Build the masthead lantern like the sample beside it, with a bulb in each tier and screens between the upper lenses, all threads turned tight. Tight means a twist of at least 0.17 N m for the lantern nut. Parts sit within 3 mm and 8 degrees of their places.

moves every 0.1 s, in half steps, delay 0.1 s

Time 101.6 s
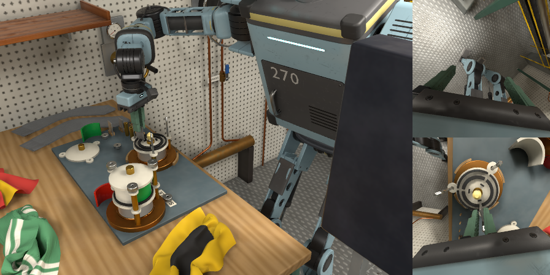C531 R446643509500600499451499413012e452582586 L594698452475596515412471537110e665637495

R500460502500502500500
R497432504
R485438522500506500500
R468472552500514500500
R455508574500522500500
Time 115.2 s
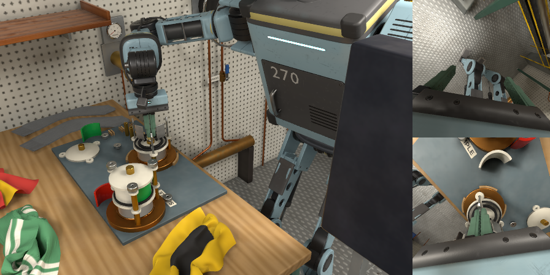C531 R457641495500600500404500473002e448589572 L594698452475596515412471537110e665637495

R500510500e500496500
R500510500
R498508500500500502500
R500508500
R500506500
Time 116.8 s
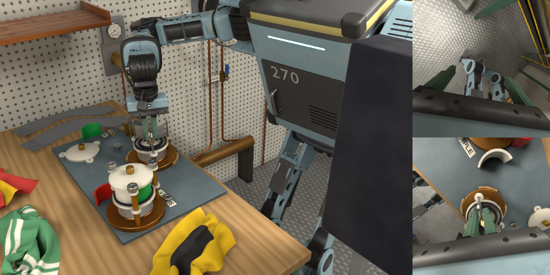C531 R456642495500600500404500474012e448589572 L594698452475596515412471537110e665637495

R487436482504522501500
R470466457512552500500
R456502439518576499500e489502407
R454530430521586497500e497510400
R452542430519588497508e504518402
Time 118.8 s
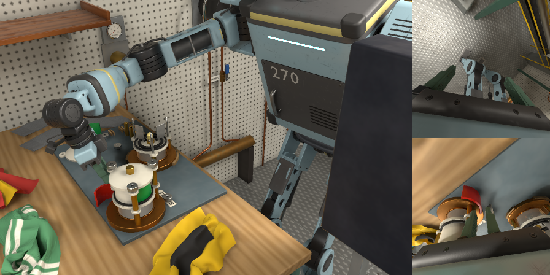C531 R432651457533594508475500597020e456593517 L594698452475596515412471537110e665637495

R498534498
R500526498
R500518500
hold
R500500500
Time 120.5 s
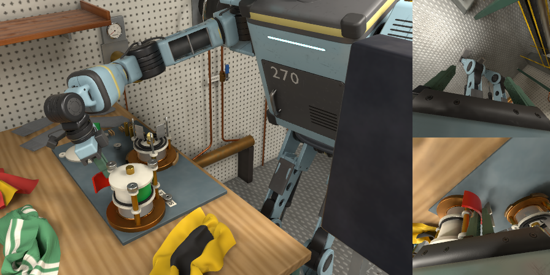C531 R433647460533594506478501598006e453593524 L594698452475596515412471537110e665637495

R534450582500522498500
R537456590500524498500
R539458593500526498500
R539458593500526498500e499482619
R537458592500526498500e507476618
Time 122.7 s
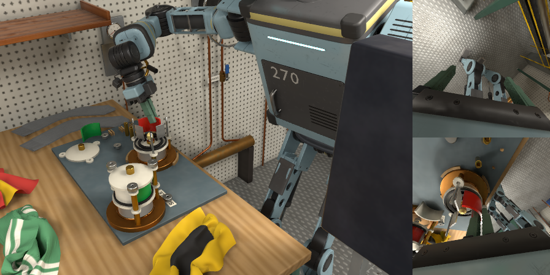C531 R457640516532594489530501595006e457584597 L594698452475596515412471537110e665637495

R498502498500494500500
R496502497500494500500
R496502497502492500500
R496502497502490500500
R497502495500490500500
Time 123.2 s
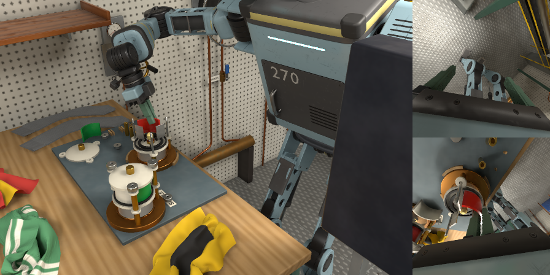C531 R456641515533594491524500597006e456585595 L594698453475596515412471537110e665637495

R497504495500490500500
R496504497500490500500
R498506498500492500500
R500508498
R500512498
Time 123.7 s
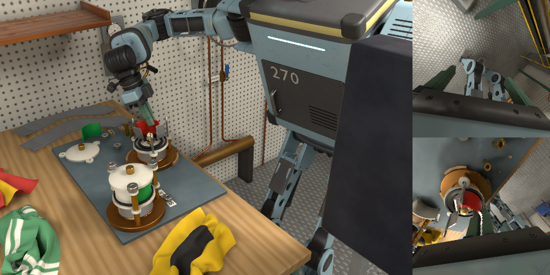C531 R455642515534594494516500599006e455586593 L594698453475596515412471537110e665637495

R498512498
R498500498
hold
hold
hold
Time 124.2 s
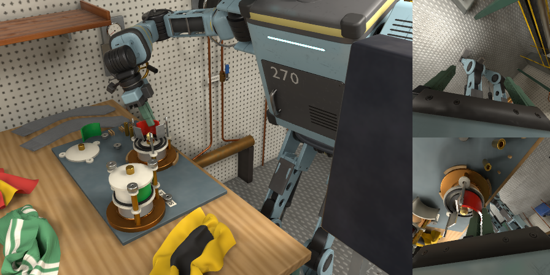C531 R455642515534594495516500599006e455586592 L594698453475596515412471537110e665637495

hold
hold
hold
hold
hold
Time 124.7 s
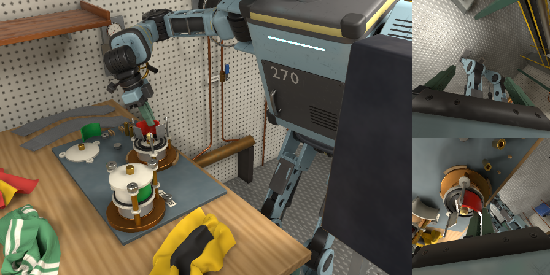C531 R455642515534594494516500599006e455586592 L594698453475596515412471537110e665637495

hold
hold
hold
hold
hold
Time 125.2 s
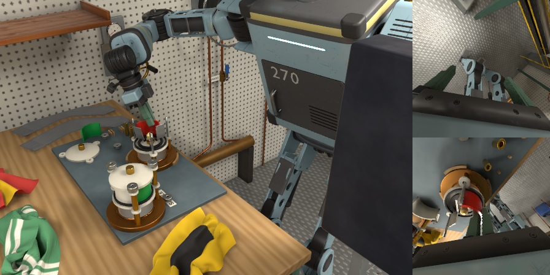C531 R455642515534594494516500599006e455586592 L594698453475596515412471537110e665637495

hold
hold
hold
hold
hold
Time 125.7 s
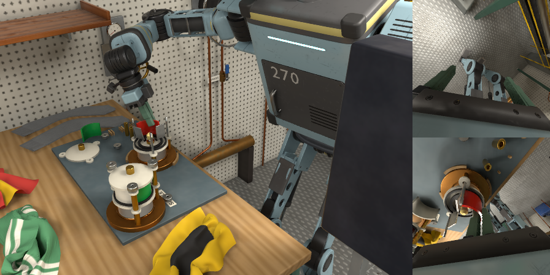C531 R455642515534594494516500599006e455586592 L594698453475596515412471537110e665637495

hold
hold
hold
hold
hold
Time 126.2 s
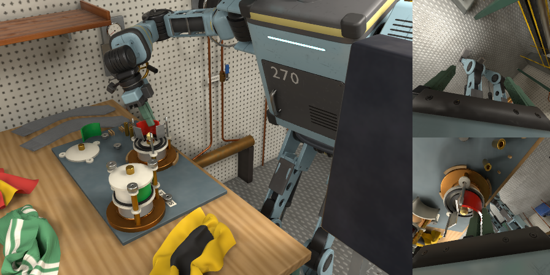C531 R455642515534594494516500599006e455586592 L594698453475596515412471537110e665637495

hold
hold
hold
hold
hold
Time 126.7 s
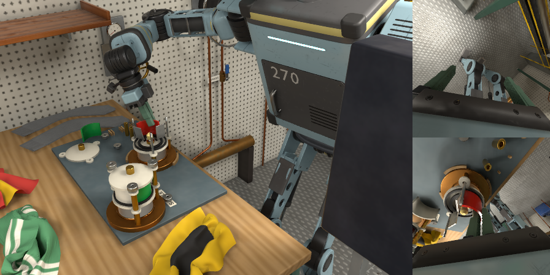C531 R455642515534594494516500599006e455586592 L594698453475596515412471537110e665637495

hold
hold
hold
hold
hold
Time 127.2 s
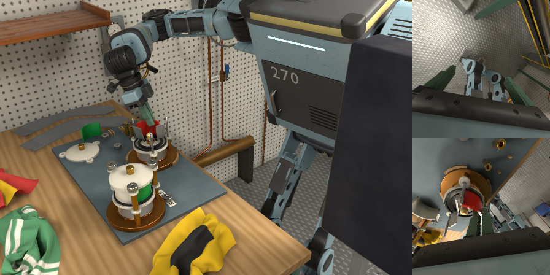C531 R455642515534594494516500599006e455586592 L594698453475596515412471537110e665637495

hold
hold
hold
hold
hold
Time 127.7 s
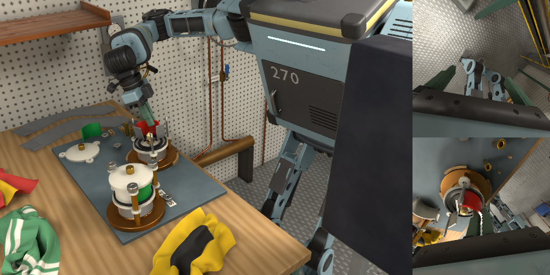C531 R455642515534594494516500599006e455586592 L594698453475596515412471537110e665637495

hold
hold
hold
hold
hold
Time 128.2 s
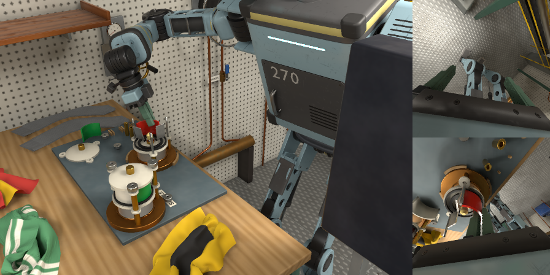C531 R455642515534594494516500599006e455586592 L594698453475596515412471537110e665637495

hold
hold
hold
hold
hold
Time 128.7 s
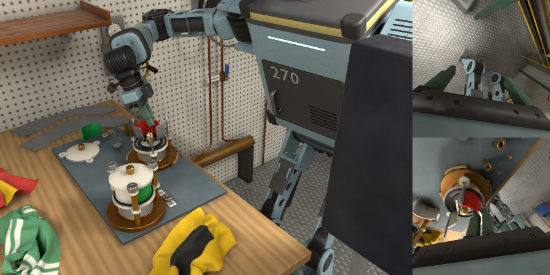C531 R455642515534594494516500599006e455586592 L594698453475596515412471537110e665637495

hold
hold
R502500498500500502500
R502500498500502502500
R505498497500504502500
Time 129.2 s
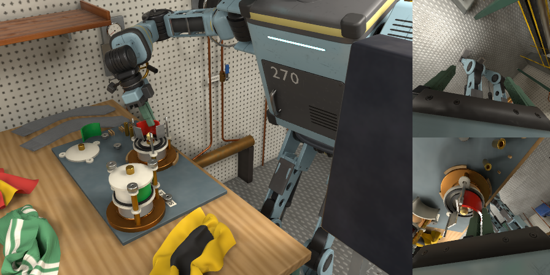C531 R455642514533594494516500599006e455586592 L594698453475596515412471537110e665637495

R507498497502504502500
R506498499
R504498499500502500500
R502502498500502500500
R500504500
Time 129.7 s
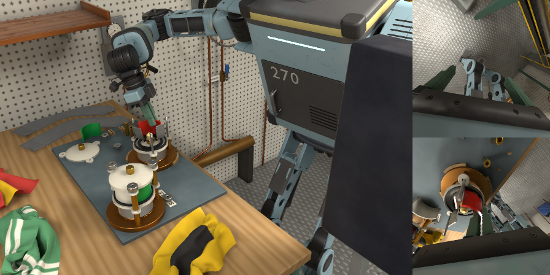C531 R456641514532595494519500598006e455586592 L594698452475596515412471537110e665637495

R500508500
R500508500
R500508500
R500506500
hold
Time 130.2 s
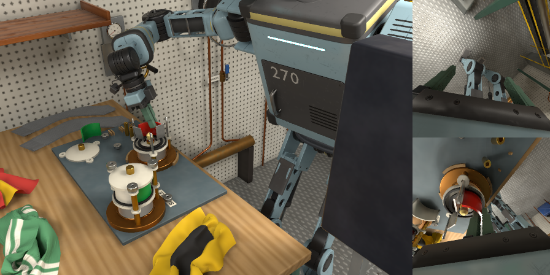C531 R456643514532595494519500598006e455587592 L594698452475596515412471537110e665637495

hold
hold
hold
hold
hold
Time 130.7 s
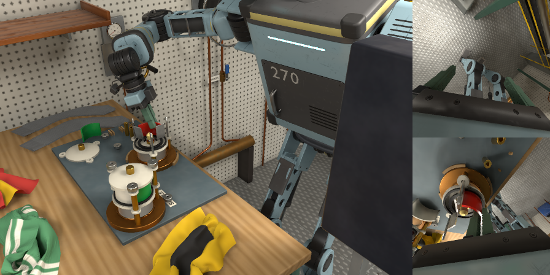C531 R457644514532595494519500598006e455587592 L594698452475596515412471537110e665637495

hold
hold
hold
hold
hold
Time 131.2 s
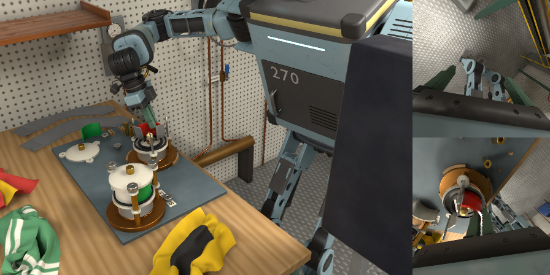C531 R457644514532595494519500598006e455587592 L594698452475596515412471537110e665637495

R500500500500500500510
R500500500500500500509
hold
hold
R500496500
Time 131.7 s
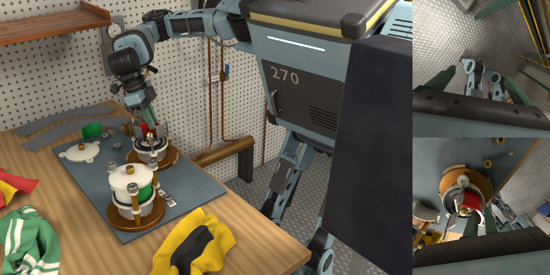C531 R457644514532595494519500598015e455587592 L594698452475596515412471537110e665637495

R500482500
R493466503500498502500
R470458514501488504500
R444464526501476508500
R420492535500466512500
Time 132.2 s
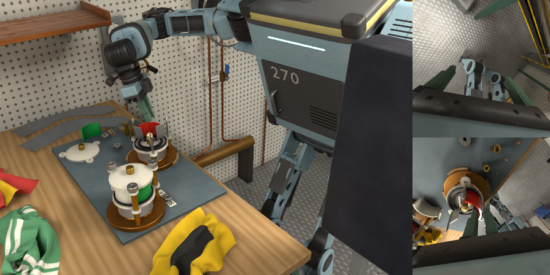C531 R452637516530595496513500599015e455585593 L594698452475596515412471537110e665637495

R403520542500458514500
R396532545500456516500
R396532545498456516505
R397532543496456516500
R395532543495454518500
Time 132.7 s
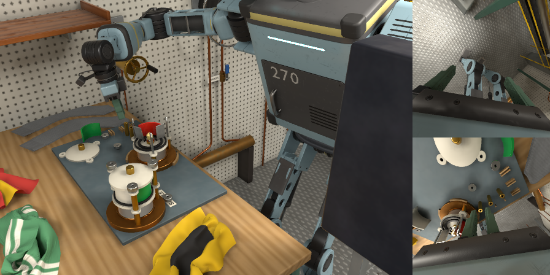C531 R426641527517599503475501597020e455585593 L594698452475596515412471537110e665637495

R395532541493454517500
R399530540494456515500e497500493
R406528537492460513500
R420524533492466511500
R448522521495478507500
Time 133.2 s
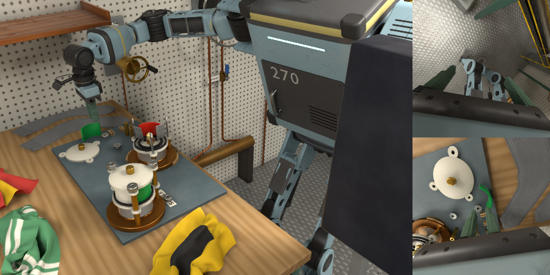C531 R400649538503600501440501580020e454586591 L594698453475596515412471537110e665637495

R475518508497488506500
R490510502
R498504502
hold
hold
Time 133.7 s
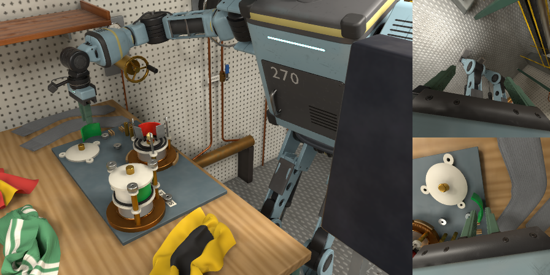C531 R395652540500600499434501575020e454588589 L594698452475596515412471537110e665637495

hold
R500514500
R500528500500502500500
R500534500
R498528500
R500518500
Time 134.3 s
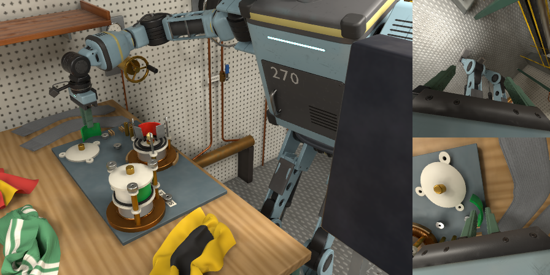C531 R395657540500600499434501576020e454589589 L594698452475596515412471537110e665637495

hold
hold
R500498500500500500480
hold
hold
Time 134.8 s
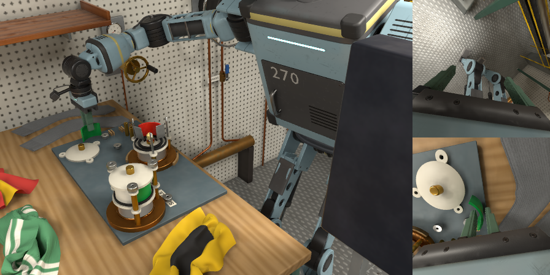C531 R395659540500600499434501575016e454590588 L594698452475596515412471537110e665637495

hold
hold
hold
R500484500
R502464498500496500500
R511438492500482500500
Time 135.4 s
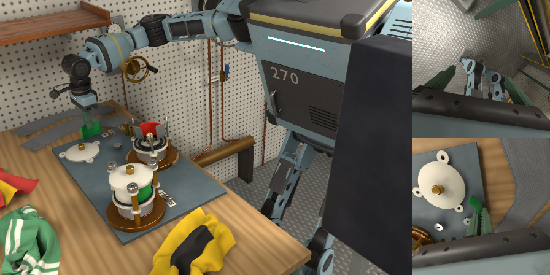C531 R395657540500600499434501575005e454590589 L594698452475596515412471537110e665637495

R524420485500464500500
R542416478500438500500
R557430468500414498500
R566448463500402498500
R568464462500400498500e503484508
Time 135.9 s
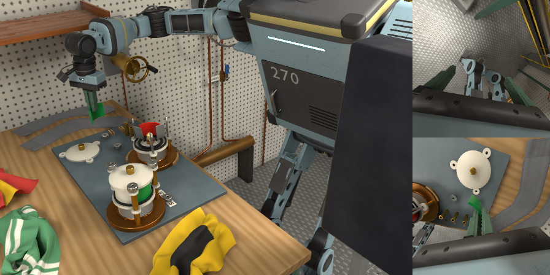C531 R405638534500600499405500531005e455584593 L594698453475596515412471537110e665637495

R568472462500400500500
R568474462500398500500
R568476462500398498500
R566474461500398498500
R566474461500398500500
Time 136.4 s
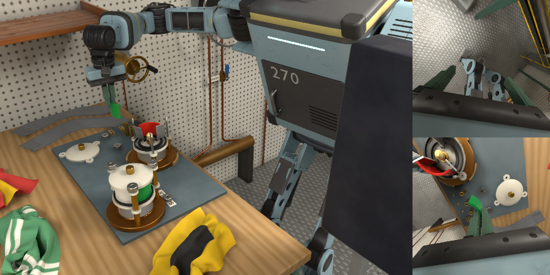C531 R424630524500600500419500441005e456582594 L594698453475596515412471537110e665637495

R568474462500398500500
R568476462500398498500
R568476462500398498500e488496474
R566476463500400500500
R568474462498398500500
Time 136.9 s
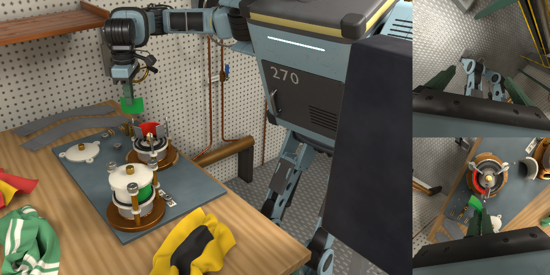C531 R442623514499600500501500400005e453582590 L594698452475596515412471537110e665637495

R568478464500400498500
R566482463500400500500
R564496463500404500500
R560516466500412500500e490510460
R546544474500428498500e494516473
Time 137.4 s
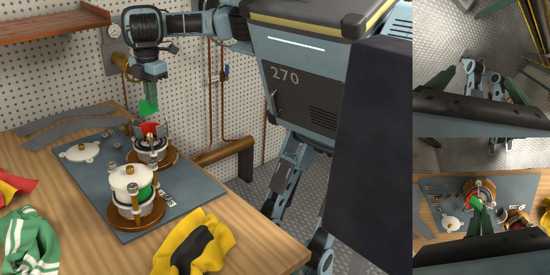C531 R460620504499600500580501440005e449583579 L594698452475596515412471537110e665637495

R533566483498450498500
R518578490498474500500
R507574497
R502558500500498500500
R500538500
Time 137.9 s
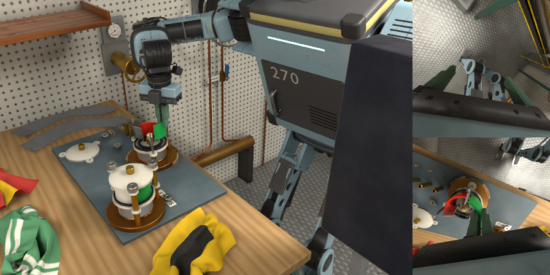C531 R466637500499600499595500468005e449590576 L594698453475596515412471537110e665637495

R500518500
hold
hold
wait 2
R498500500
R496500499500502500500
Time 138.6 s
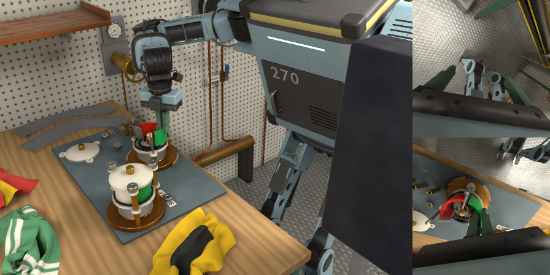C531 R465641500500600499595500468005e450592576 L594698452475596515412471537110e665637495

R494502501
R494504501502502500500
R494506501
R494508501
R496508501
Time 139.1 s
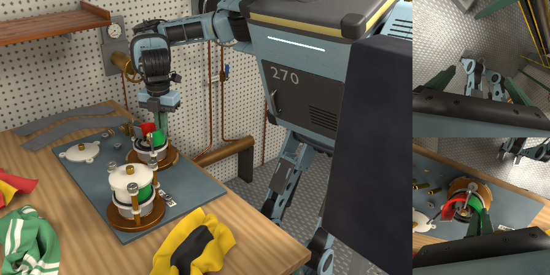C531 R464642501499600500594500467005e450592576 L594698452475596515412471537110e665637495

R498508502500502500500
R498508500
R500508500
hold
R500502500
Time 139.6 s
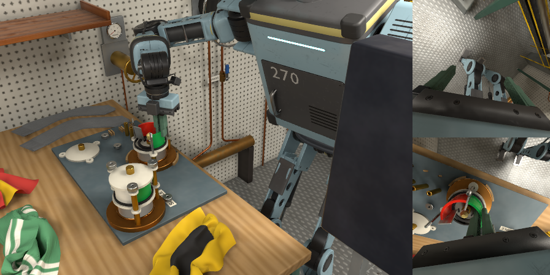C531 R463644501500600500594500466005e450593577 L594698452475596515412471537110e665637495

hold
hold
hold
R500500500500500500510
hold
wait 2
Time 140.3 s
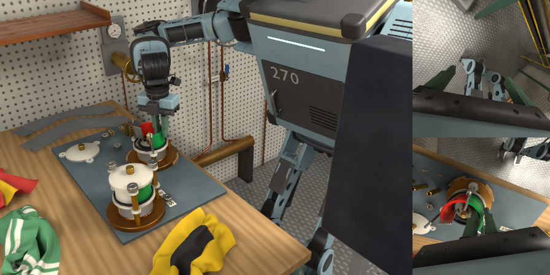C531 R463644501499600500594500466015e450593577 L594698452475596515412471537110e665637495

R500492500
R500480500
R498460488498504500500
R494440471496510501500
R488442444492518503500
R482466416487528506500e487496435
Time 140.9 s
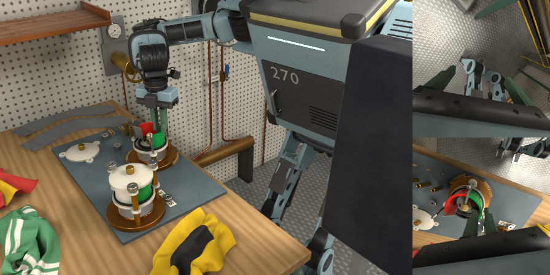C531 R463636498499600498593500463015e449591574 L594698453475596515412471537110e665637495

R480494402487536508505
R480514402486536510500
R482536414487532508500
R484554431489526508500
R489566452493518507500
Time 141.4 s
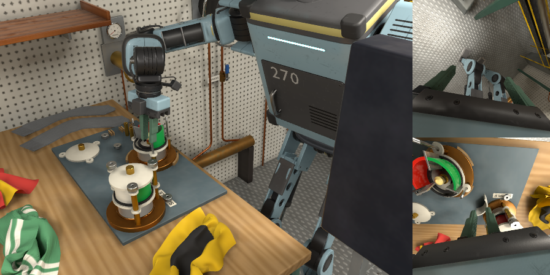C531 R458635474490599488578500438020e447594555 L594698452475596515412471537110e665637495

R494568473495510503500
R498562488498504502500
R499546496
R500526500
R500510502
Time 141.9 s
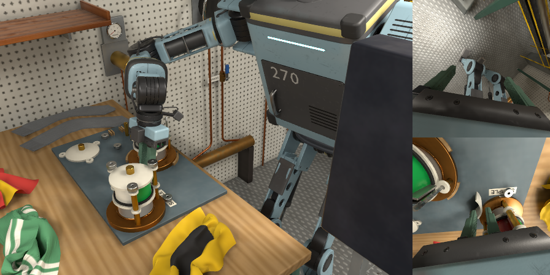C531 R456651467486598486572500431020e449601550 L594698453475596515412471537110e665637495

hold
hold
hold
hold
R500514500500502500500
R498528498
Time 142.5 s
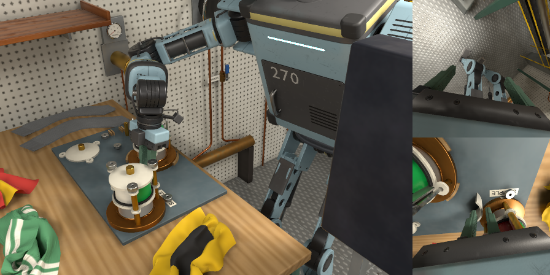C531 R456652467486598486572500431020e450602551 L594698452475596515412471537110e665637495

R500534500
R500528500
R500516500
hold
hold
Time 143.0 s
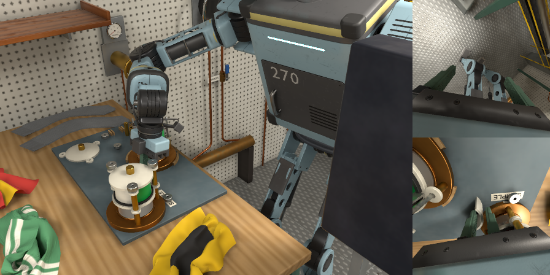C531 R456659467486598486572500430020e451605551 L594698452475596515412471537110e665637495

R500500500500500500480
hold
hold
hold
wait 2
R500486500
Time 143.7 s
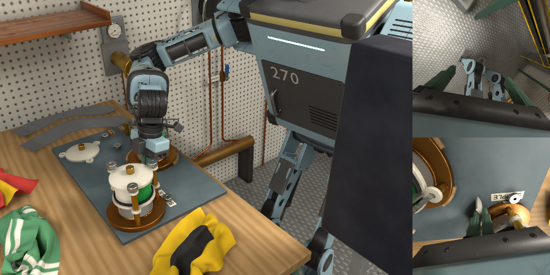C531 R456659467486598486572500430006e451605551 L594698452475596515412471537110e665637495

R500470502500502500500
R496446512500514502500
R491430523500530500500
R484430542500554500500
R477442559500576500500e491472531
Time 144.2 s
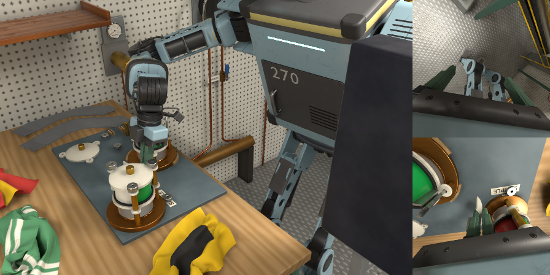C531 R455648469484598487564500423006e449601552 L594698452475596515412471537110e665637495

R473464571500588498500
R473478573500592498500
R478492567502584498500
R482496556502570500500
R489504537500546500500
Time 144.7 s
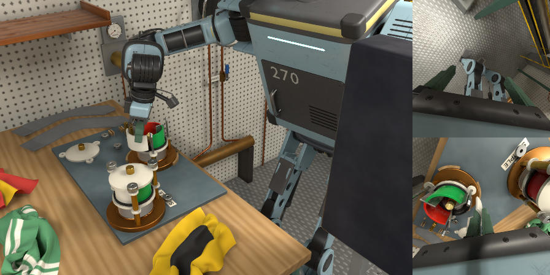C531 R449639487481598501493500400006e448597562 L594698453475596515412471537110e665637495

R493510519500524500500
R499510506500510500500
hold
hold
hold
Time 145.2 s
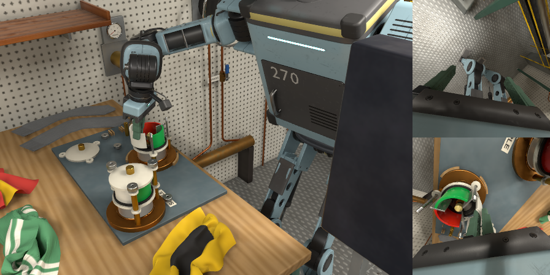C531 R447640492481598505470499405006e449597565 L594698452475596515412471537110e665637495

hold
R500500500
R502500502
R505502505
R507502505
R507502505
R507504507
R507504507
